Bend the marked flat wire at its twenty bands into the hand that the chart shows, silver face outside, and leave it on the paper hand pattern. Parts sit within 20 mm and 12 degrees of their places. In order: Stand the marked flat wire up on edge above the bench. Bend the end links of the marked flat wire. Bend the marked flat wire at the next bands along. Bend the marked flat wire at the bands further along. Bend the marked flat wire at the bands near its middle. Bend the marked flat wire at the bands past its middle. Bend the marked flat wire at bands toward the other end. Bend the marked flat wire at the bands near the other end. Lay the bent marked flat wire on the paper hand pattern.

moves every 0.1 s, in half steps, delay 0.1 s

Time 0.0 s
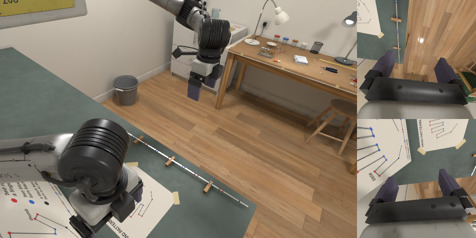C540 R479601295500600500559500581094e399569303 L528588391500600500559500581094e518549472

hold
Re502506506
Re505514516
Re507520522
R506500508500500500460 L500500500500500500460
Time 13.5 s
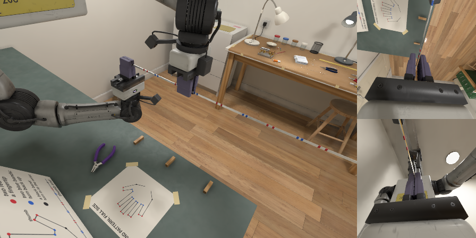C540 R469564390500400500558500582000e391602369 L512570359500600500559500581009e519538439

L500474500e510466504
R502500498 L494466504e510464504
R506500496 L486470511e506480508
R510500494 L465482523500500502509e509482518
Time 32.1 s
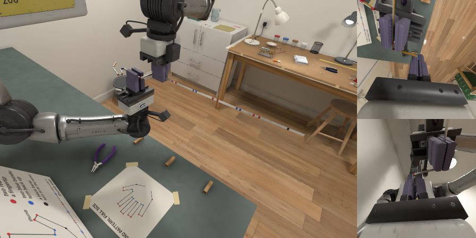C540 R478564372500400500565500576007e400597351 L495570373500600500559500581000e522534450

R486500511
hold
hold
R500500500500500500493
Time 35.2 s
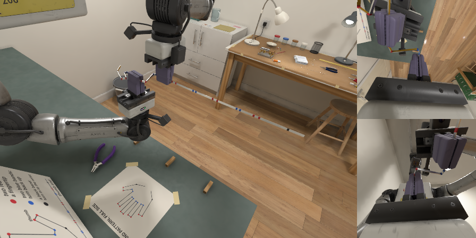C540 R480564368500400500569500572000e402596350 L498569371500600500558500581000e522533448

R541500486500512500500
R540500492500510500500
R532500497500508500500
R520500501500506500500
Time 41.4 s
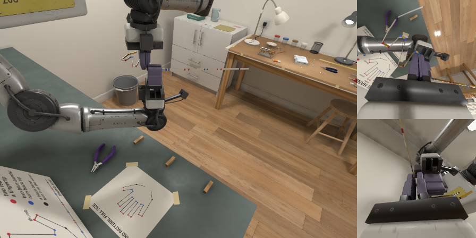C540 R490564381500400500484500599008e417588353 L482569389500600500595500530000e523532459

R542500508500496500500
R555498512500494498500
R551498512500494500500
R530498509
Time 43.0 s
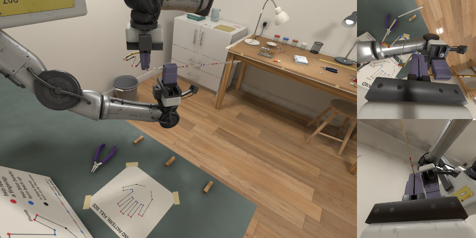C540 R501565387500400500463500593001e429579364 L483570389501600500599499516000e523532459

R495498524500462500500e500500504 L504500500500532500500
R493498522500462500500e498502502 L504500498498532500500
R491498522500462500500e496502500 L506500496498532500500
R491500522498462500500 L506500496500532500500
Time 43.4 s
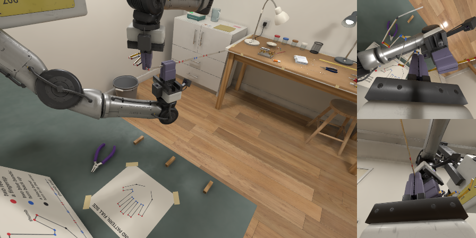C540 R499564391500400499439500579001e429579364 L484570389500600500600500495000e524531460

R489500520498464500500 L506500496500532500500
R491498518500470500500 L504500496498528500500
R493498514500476500500 L504500496498522500500
R496498510500486500500 L502500500498514502500
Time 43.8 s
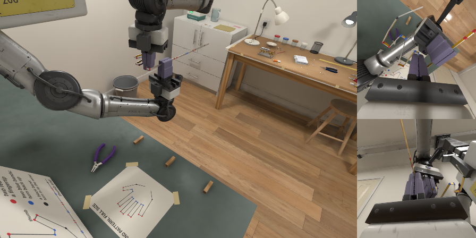C540 R497564394500400500422500563001e428580364 L486570389501600501597499475000e524530461

L502500502498506502510
L500500502498502500507
hold
hold
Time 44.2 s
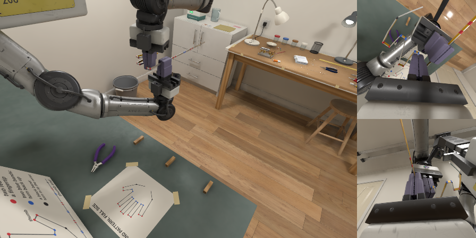C540 R497564395500400500420500560001e428580364 L486569389500600500596500471002e524530461

hold
hold
L500500500500500500497
hold
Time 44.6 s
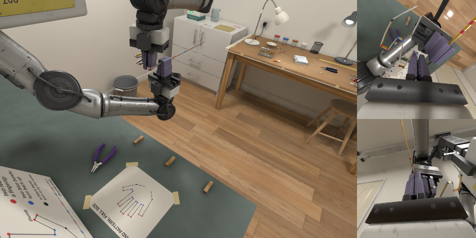C540 R497564395500400500420500560001e428580364 L486570389500600500596500471001e524530461

L500500500500500500506
hold
hold
hold
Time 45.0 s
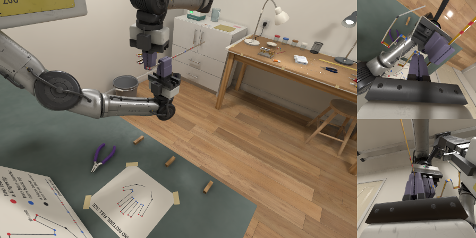C540 R497564395500400500420500560000e428580364 L486570390500600500596500471001e524530462

hold
hold
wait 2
L500482500
R498500498500498500500 L500468500
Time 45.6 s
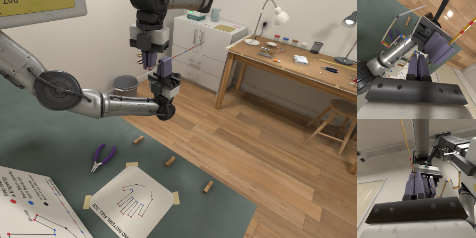C540 R497564395500400500420500560000e428580364 L486569390500600500596500471004e524530462

R494500492 L502466500500502500500
R485500483500494500500 L502476502500504500514
R471500465500490500500 L504486504500510502500
R458502448500484500500 L508496506500514500500
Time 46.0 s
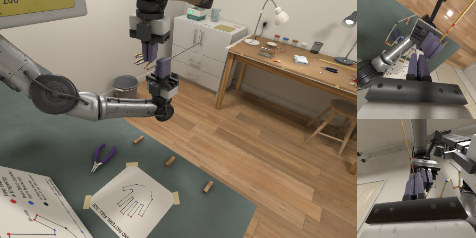C540 R495564393500400500418500557000e426581361 L486563390500600500595500469004e524527461

R451502438500482500500 L510500508500514500500
R452500440500482500500e455512422 L510502508500514500500
R460500452500486500500 L510506506500512500500
R473500465498490500500 L508512504502508500500
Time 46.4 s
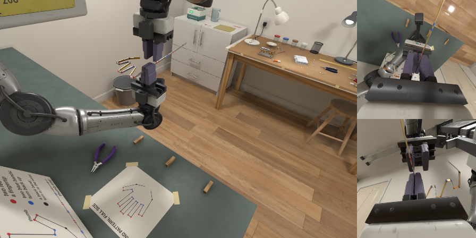C540 R486564382500400499412500548000e417586346 L488563391500600500592500460018e524526464

R485502483 L504510504502504500500
R496500494 L502504502500502500500
hold
hold
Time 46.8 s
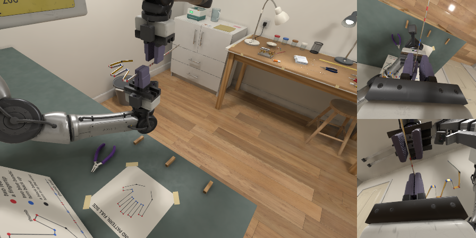C540 R482564377500400500410500544000e413586340 L489565392500600500590500456018e524527465

L498518498
L496534498500500500482
L496530498
hold
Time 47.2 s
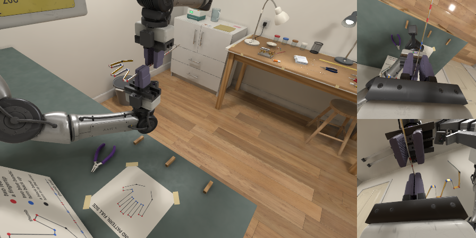C540 R482564377500400500410500544000e414586340 L489568391500600500590500456018e524529465

hold
hold
hold
R500500500502500500510
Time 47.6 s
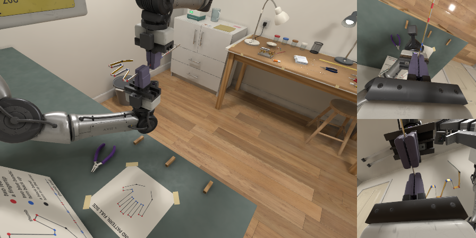C540 R482564377500400500410500544000e414586340 L489570391500600500590500456001e524530465

R500500500502500500508
hold
hold
hold
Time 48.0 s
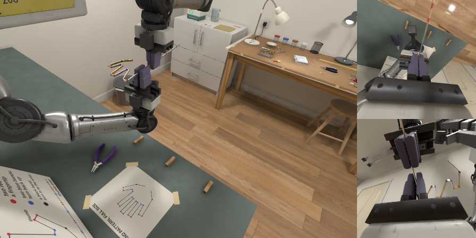C540 R482564377500400500410500544006e414586340 L489570391500600500590500456000e524530465

hold
R498500496
R489500476
R480500457
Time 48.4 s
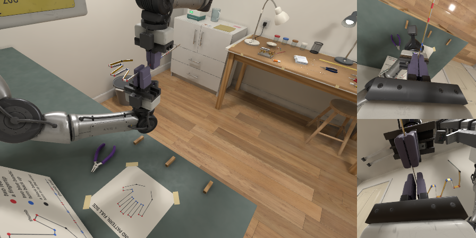C540 R482564377500400499410500544007e413586340 L489570391500600500590500456000e524530465

R483502465
R491502486
hold
hold
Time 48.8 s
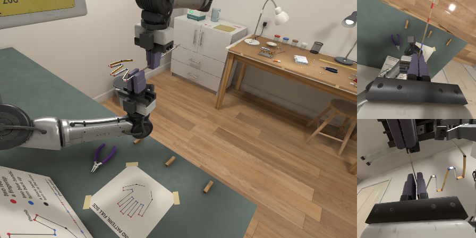C540 R479564371500400499410500544007e410587335 L489570391500600500590500456000e524530465

R500500500500500500493
hold
hold
hold
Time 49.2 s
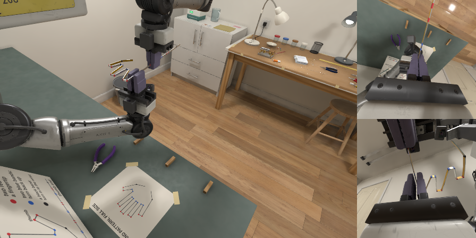C540 R479564371500400499410500544007e410587335 L489570391500600500590500456000e524530465

hold
hold
hold
hold
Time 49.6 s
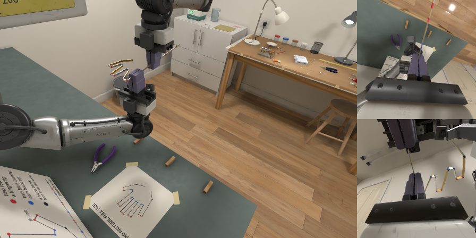C540 R479564371500400499410500544001e410587335 L489570391500600500590500456000e524530465

R492500504
R479500513500504500500
R469500525500506500500
R469500535500508500500
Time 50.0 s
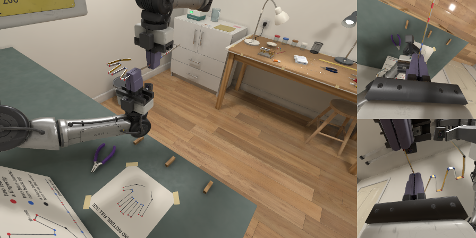C540 R476564373500400499411499546000e408587335 L489570391500600500590500456000e524530465

R478500541498508498500e492510510
R486500547498508498500e501508518
R494500544500508500500e505506522
R500500538500506500500e507504524
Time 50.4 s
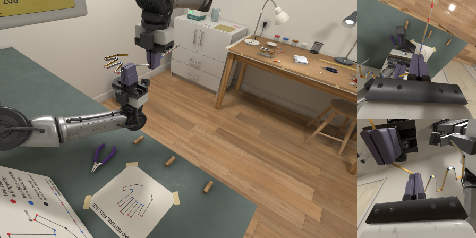C540 R472564381500400500414500551000e406590337 L489570391500600500590500456000e524530465

R503500524500504500500
R504500508
R502500498500500500510
R502500496498500500508
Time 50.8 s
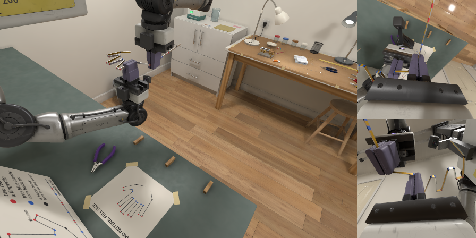C540 R472564385500400499415500553000e407591341 L489570391500600500590500456000e524530465

hold
R502500500500500500500
R496500494
R487500480
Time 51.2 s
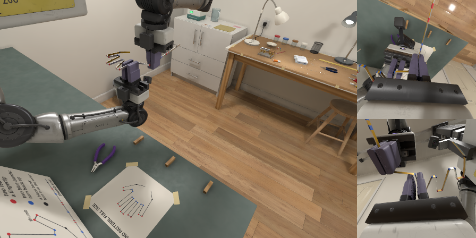C540 R473564385500400500415500553007e407590340 L489570391500600500590500456000e524530465

R485500477
hold
hold
hold
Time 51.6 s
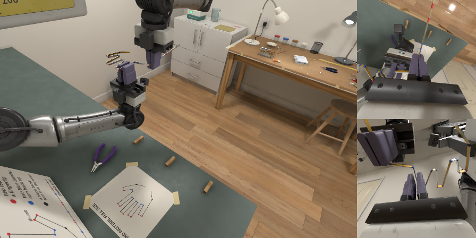C540 R470564381500400500415500553007e404591338 L489570391500600500590500456000e524530465

R500500500500500500493
hold
hold
hold
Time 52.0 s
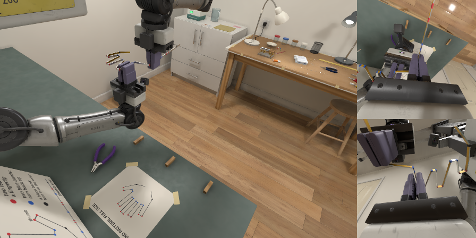C540 R471564381500400500415500553005e405591338 L489570391500600500590500456000e524530465

R500500498
hold
L500500500500500500510
L500500500500500500508
hold
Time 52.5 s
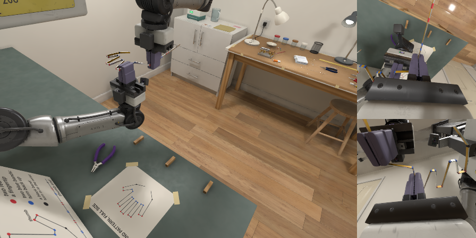C540 R470564381500400500415500553000e404591338 L489570391500600500590500456000e524530465

hold
L502500506
L509500516
L509500518
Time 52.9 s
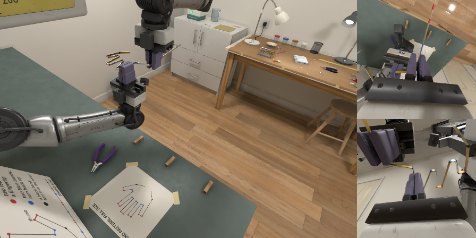C540 R470564381500400500415500553000e404591338 L489570392500600500590500456007e524530465

L504500510
R500500500
hold
L500500502500500500493
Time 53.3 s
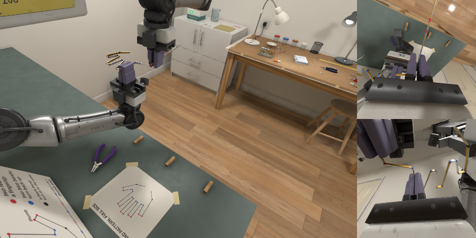C540 R470564381500400500415500553000e404591338 L490570394500600500590500456007e524530468

hold
hold
hold
hold
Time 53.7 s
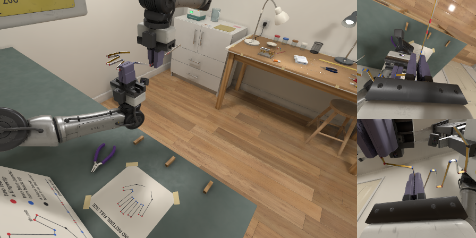C540 R470564381500400500415500553000e404591338 L490570394500600500590500456005e524530468

hold
R498500508
R493500526500502500500
R496500542500504500500
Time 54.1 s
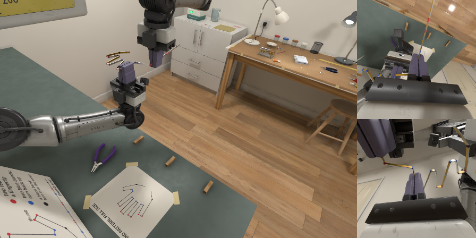C540 R470564382500400500416500554000e404591338 L490570394500600500590500456000e524530468

R504500548500506500500
R516500547500506500500
R524500545500506500500
R532500539500506500500 L502498498
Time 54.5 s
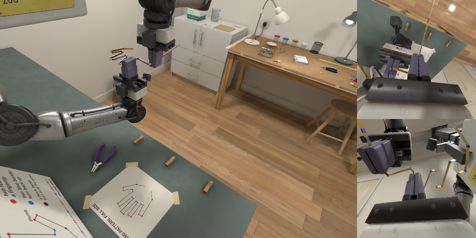C540 R471564390500400499418500557000e406592345 L490570394500600500590500456000e524530468

R537500533500506500500
R539498524498506500500e537484531
R535500517498504500500
R522500507
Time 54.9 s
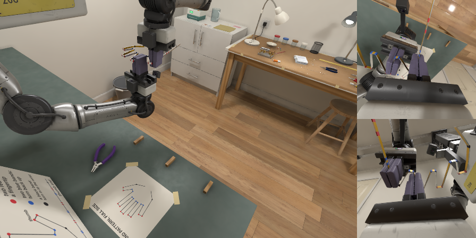C540 R478564397500400499421500561000e413590353 L490570394500600500590500456000e524530468

R508500498
R500500494500500502510
R500500496500500500506
R500502498500500500500
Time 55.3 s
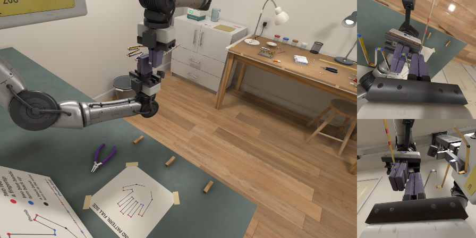C540 R481564397500400500421500562000e415589354 L490569394500600500590500456000e524530468

hold
hold
R500500500
hold
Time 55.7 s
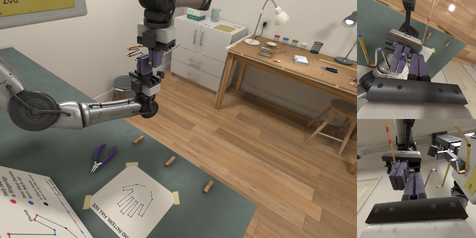C540 R481564397500400500421500562003e415589354 L490569394500600500590500456000e524530468

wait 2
R500516500
R500532500 L500500498
R502534500500498500500 L496500492
R508524498500494500515 L489500480
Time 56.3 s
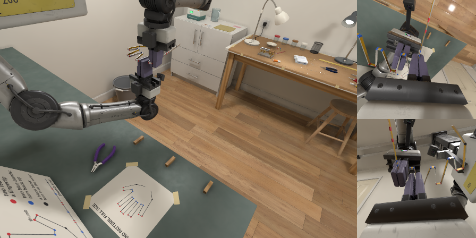C540 R481568397500400500421500562003e415589355 L490569394500600500590500456000e524530468

R518512491500488500500 L478500457
R523504487500482500500 L469500437
R525500483500478500500 L463500427
R525498485500480500500 L463500429
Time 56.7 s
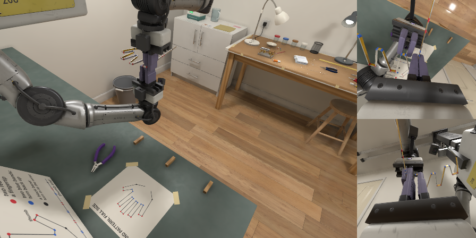C540 R484571395500400500417500555014e418588358 L486570386500600500590500456000e524531458

R522492489500484500500 L470500441e489496430
R516488491500488500500 L480500459
R510490496500492500500 L489500478
hold
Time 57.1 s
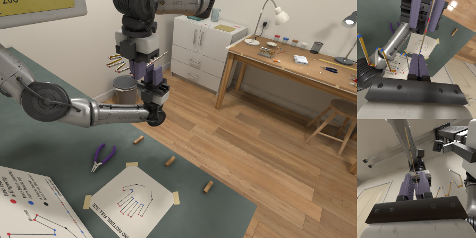C540 R489570393500400500410500544018e422585358 L480570374500600500590500456000e521531443

hold
hold
R498480500
R498462500500502502482 L502500500
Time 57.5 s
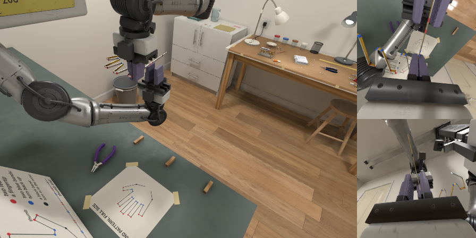C540 R489569392500400500410500543018e422585358 L479570373500600500590500456000e521531442

R498468500
R500488500500500500500
hold
hold
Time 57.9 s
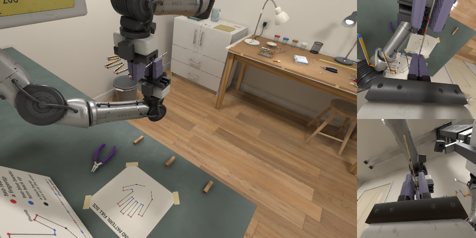C540 R489564392500400500410500544009e421585354 L479570373500600500590500456000e521531442

hold
L500500500500500500510
L500500502500500500508
hold
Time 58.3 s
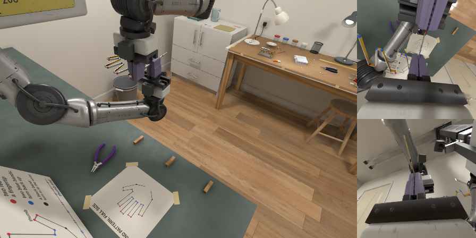C540 R489564392500400500410500544000e421585355 L479570373500600500590500456000e521531442

L500500500
L500500500
L504500510
L509500520
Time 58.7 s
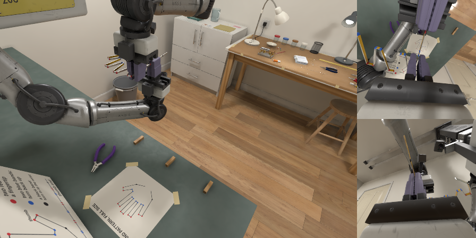C540 R489564392500400500410500544000e421585355 L479570373500600500590500456007e521531443

L509500518
hold
hold
L500500498500500500493
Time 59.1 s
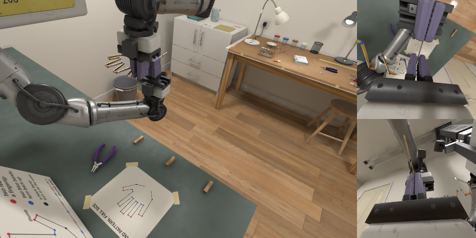C540 R489564393500400500410500544000e421585355 L481570376500600500590500456007e522531446

L500500500
hold
hold
hold
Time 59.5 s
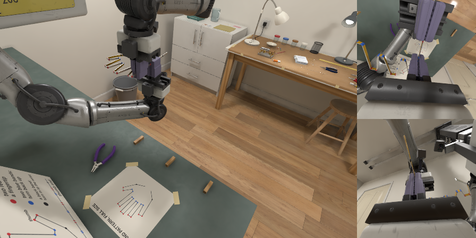C540 R489564392500400500410500544000e421585355 L481570376500600500590500456001e522531446

hold
L498500502
L486500509500504500500
L475500517500510500500
L473500527500514500500
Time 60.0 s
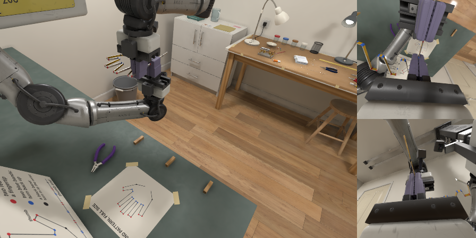C540 R489564393500400500410500544000e421585355 L480570376500600500590500456001e522531446

L479500533500514500500
L488500539502514500500
L496500538502514500500
L501500534502512500500
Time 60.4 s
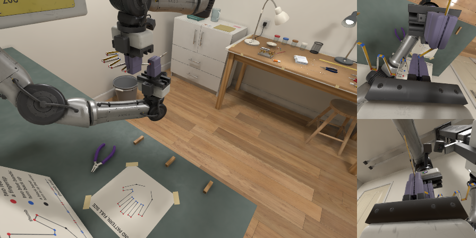C540 R489563393500400500410500544000e421585355 L476570382500600499584499446001e522531449

R500502496 L505500526502510500500
L504500510
L504500498500502500510
L502500496500500500508
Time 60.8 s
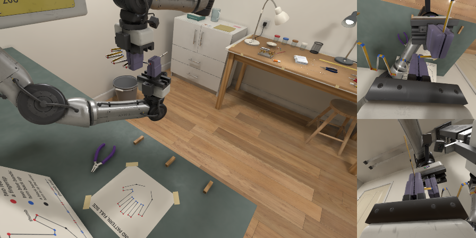C540 R489564393500400500410500544000e421585355 L476570387500600500580500440001e523531453

hold
L502500500
hold
hold
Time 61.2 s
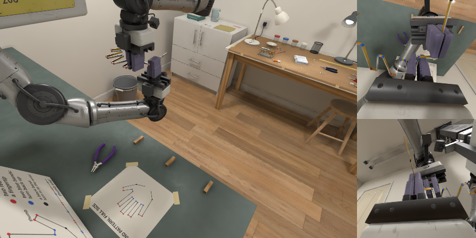C540 R489564392500400500410500544000e421585355 L476570386500600500580500440007e523531453

L500500498
L492500488
L485500481
L487500484
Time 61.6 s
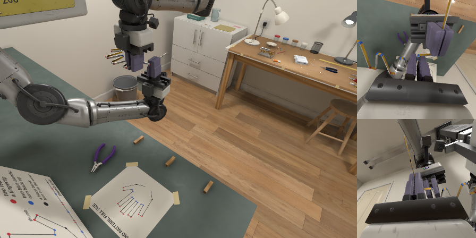C540 R489564392500400500410500544000e421585355 L475570385500600500580500440007e523531452

hold
hold
L500500500500500500493
hold
hold
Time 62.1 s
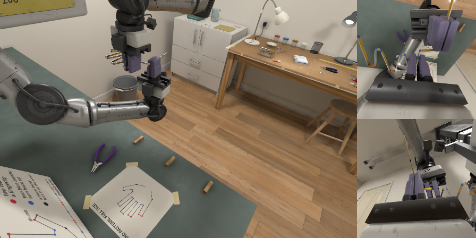C540 R489564392500400500410500544000e421585355 L474570383500600500580500440007e522531449

hold
R500500500500500500510
R500500500500500500508
hold
hold
